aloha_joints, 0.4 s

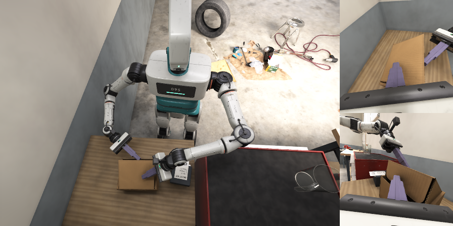R joints -3 49 -11 105 -49 42 -86, 475 -167 157, 49 87 -7, 87 -50 0, 0. L joints 89 21 -96 89 -98 37 10, 565 -102 181, 34 -64 -68, -88 -47 0, 0. Torso joints 396. Base. Camera 636 69 1058, -47 -10 -88, -17 99 -3
[1.546, 0.363, -1.672, 1.545, -1.713, 0.650, 0.167, 0.00, -0.051, 0.848, -0.184, 1.837, -0.859, 0.735, -1.496, 0.00, 0.396, 0.000, 0.000, 0.000]

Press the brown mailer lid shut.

[1.525, 0.358, -1.692, 1.554, -1.758, 0.638, 0.201, 0.00, -0.132, 0.857, -0.138, 1.883, -0.844, 0.728, -1.521, 0.00, 0.395, 0.000, 0.000, 0.000]
